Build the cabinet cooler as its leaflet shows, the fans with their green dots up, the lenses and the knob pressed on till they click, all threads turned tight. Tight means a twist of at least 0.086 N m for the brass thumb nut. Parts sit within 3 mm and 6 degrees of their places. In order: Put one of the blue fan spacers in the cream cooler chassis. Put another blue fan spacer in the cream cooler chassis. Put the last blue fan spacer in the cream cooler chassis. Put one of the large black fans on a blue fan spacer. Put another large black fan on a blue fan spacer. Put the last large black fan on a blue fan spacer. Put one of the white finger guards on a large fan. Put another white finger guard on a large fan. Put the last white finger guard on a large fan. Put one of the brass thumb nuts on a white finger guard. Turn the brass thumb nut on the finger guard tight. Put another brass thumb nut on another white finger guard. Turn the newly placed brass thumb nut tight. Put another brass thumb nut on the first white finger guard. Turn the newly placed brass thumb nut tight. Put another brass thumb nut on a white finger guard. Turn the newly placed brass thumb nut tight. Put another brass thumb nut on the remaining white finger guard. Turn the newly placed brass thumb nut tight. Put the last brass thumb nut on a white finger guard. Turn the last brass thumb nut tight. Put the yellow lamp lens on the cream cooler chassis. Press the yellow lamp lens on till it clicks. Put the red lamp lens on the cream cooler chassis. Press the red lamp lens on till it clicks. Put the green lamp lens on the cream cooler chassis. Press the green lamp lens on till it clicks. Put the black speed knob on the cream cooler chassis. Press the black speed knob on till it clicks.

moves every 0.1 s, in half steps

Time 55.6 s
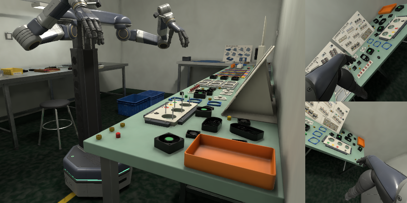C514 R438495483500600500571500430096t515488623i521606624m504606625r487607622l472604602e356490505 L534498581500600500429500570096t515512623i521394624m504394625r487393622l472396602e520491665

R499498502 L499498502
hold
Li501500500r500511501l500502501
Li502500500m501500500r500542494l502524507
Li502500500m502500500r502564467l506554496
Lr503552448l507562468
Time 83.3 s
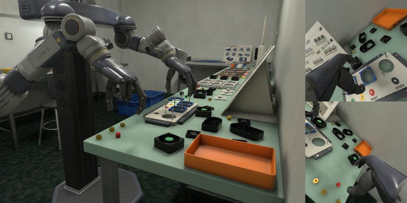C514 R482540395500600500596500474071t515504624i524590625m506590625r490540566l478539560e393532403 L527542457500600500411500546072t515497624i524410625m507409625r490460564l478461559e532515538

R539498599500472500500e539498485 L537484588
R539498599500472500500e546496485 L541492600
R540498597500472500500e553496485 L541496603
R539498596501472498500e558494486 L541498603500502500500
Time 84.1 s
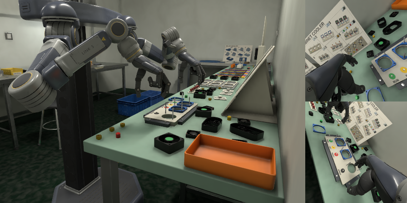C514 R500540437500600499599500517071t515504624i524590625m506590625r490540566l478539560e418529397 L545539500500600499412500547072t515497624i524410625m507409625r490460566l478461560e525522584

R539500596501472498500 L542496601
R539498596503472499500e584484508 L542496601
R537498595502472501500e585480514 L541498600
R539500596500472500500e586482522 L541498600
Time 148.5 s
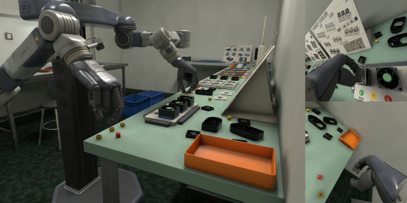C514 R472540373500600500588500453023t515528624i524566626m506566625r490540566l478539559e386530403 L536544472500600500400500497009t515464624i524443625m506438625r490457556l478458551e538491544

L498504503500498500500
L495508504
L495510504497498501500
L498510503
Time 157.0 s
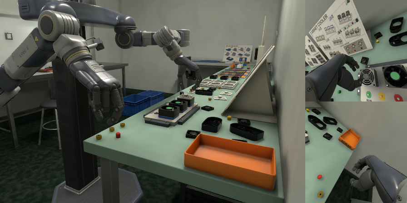C514 R472540372500600500588500453023t515528624i524566626m506566625r490540566l478539559e386530404 L540541478500600500400500506031t515477624i524430625m506431625r490460566l478460558e538489555

L570500574500498500500e493496589
L573504578500496500500l500501501e487500588
L573506578e481502589
L573506578500498500500e477504581
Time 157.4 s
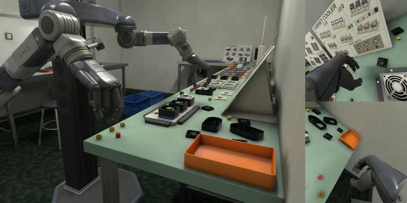C514 R472540373500600500588500453023t515528624i524566626m506566625r490540566l478539559e386530404 L556542495499600500400499504030t515476624i524431625m506431625r490460566l479461559e535489575

L573504578500496500500e475508572
L571506577498496499500e472508566
L571506577e471504557
L571506577501498498500e474504550
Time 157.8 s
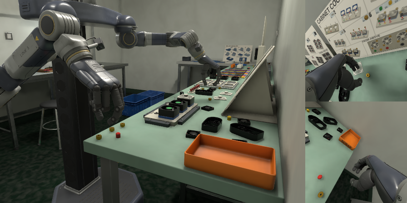C514 R472540373500600500588500453023t515528624i524566626m506566625r490540566l478539559e386530404 L573544512499600500400499502030t515476624i524431625m506431625r490460566l479461560e529490590

L572504575501496498500e476506539
L572506575500496500500e478506536
L571506577498496499500e481506528
L571506577
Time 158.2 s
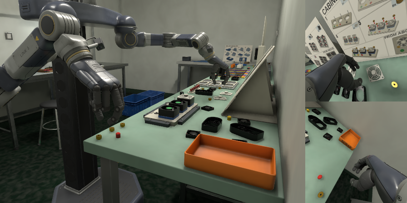C514 R472540373500600500588500453023t515528624i524566626m506566625r490540566l478539559e386530404 L589545529499600500400499499030t515476624i524431625m506431625r490460566l479461560e524491598

L570506574500498500500
L559512562500496500500
L545516548e500508500
L523514527
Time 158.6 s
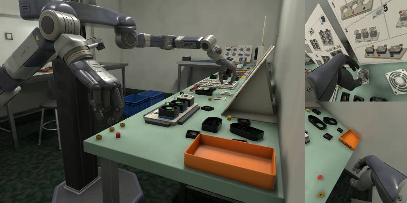C514 R472540373500600500588500453023t515528624i524566626m506566625r490540566l478539559e386530403 L603548542499600500400499497030t515476624i524431625m506431625r490460566l479461560e522494600

L508506510
L499504502
hold
hold
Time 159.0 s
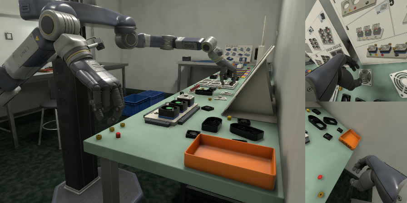C514 R472540373500600500588500453023t515528624i524566626m506566625r490540566l478539559e386530403 L604549544499600500400499497030t515476624i524431625m506431625r490460566l479461560e522494600

hold
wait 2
L497498498
hold
hold
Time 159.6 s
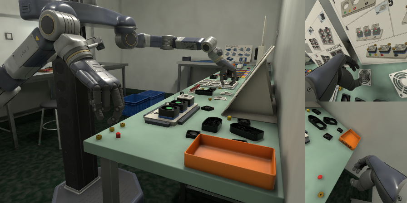C514 R472540373500600500588500453023t515528624i524566626m506566625r490540566l478539559e386530403 L603549543499600500400499497030t515476624i524431625m506431625r490460566l479461560e522494600

hold
L497518501
L496536499
L496542499
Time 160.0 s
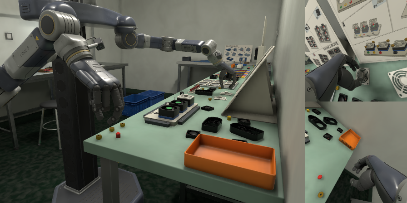C514 R472540373500600500588500453023t515528624i524566626m506566625r490540566l478539559e386530403 L603554543499600500400499497030t515476624i524431625m506431625r490460566l479461560e522497600

L497536501499498497500
L497528501
L499518502500500500500
L499508502
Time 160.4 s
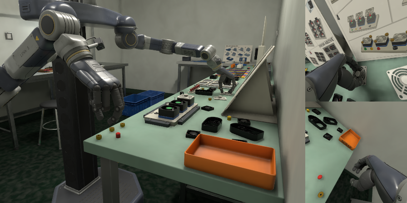C514 R472540373500600500588500453023t515528624i524566626m506566625r490540566l478539559e386530403 L603560543500600500400500497030t515476624i524431625m506431625r490460566l479461560e522501600

hold
Lt500497500i500504500m500504500
Lt500496500i500505500
Lt500496500i500505500m500504500
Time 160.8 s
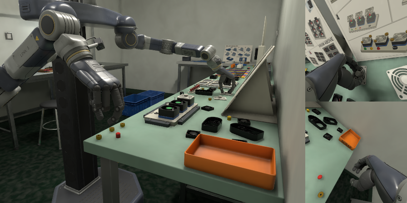C514 R472540373500600500588500453023t515528624i524566626m506566625r490540566l478539559e386530403 L603560543500600500400500497023t515473624i524435625m506434625r490460566l479461560e522501600

Lt500496500i500505500m500505500
Lt500496500i500505500
Lt500496500i500505500m500505500
Lt500496500i500505500m500505500
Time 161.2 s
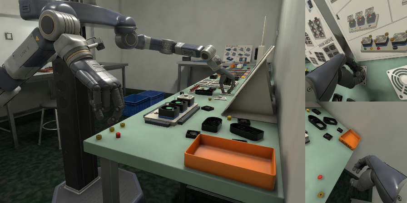C514 R472540373500600500588500453023t515528624i524566626m506566625r490540566l478539559e386530403 L603560543500600500400500496014t515469624i524440625m506439625r490460566l479461560e522501600

Lt500496500i500505500m500505500
Lt500501500i500505500m500499500
Lt500498499i500501499m500501499
Lt501493498i499502499m500503498r500499498l500499499
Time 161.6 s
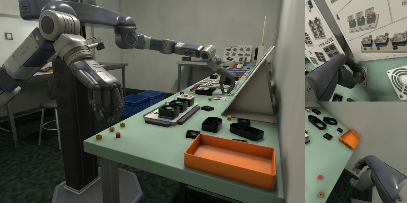C514 R472540373500600500588500453023t515528624i524566626m506566625r490540566l478539559e386530403 L603560543500600500400500496012t515469624i524443626m506440625r490460566l479461560e522501600

Lt501490498m500504499r500500497l501500497
Lt501493498
Lt500493498i499503499m500504499r500500497l501500497
Lr500500497
Lr500500497l500500498
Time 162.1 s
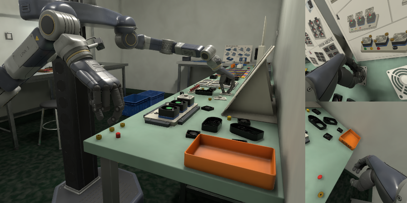C514 R472540373500600500588500453023t515528624i524566626m506566625r490540566l478539559e386530403 L603560543500600500400500496011t515468624i523442626m506441626r490460562l479461556e522501600

Lr500500497l500500498
L498494499e505488496
L498472499
L497446498i500503499r500499499l500499499
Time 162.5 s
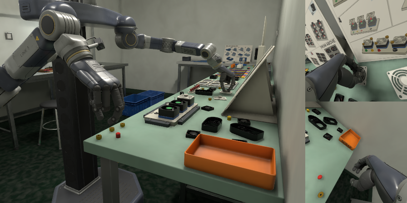C514 R472540373500600500588500453023t515528624i524566626m506566625r490540566l478539559e386530403 L603556543500600500400500496011t515467624i523443626m506441626r490460559l479461554e522498600

L488438489
L475444476
L457458454r500499499l500499499e510472490
L440472432e515474481
